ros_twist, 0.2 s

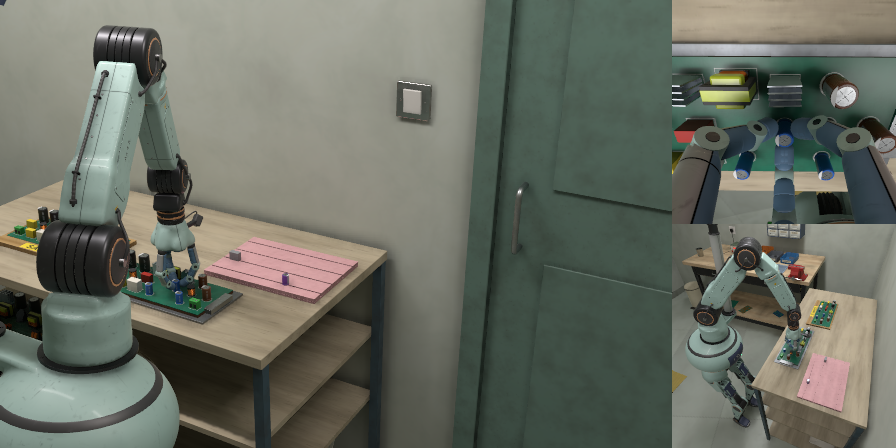R 393 154 40, 1 1 -100, -50 -86 -1, 15, tips 0 -15 146, 13 9 146, -14 8 146. Base. Camera -924 -955 918, 81 43 -40, 47 -88 1

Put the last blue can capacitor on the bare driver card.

twist: {linear: {x: 0.000, y: 0.000, z: 0.000}, angular: {x: 0.00, y: 0.00, z: 0.00}}
gripper: {position: 0.020}
thumb: {thumb_x: 0.000, thumb_y: -0.008, thumb_z: 0.003}
index: {index_x: 0.007, index_y: 0.002, index_z: 0.001}
middle: {middle_x: 0.000, middle_y: 0.000, middle_z: 0.000}
cmd_vel: {linear: {x: 0.000, y: 0.000}, angular: {z: 0.00}}
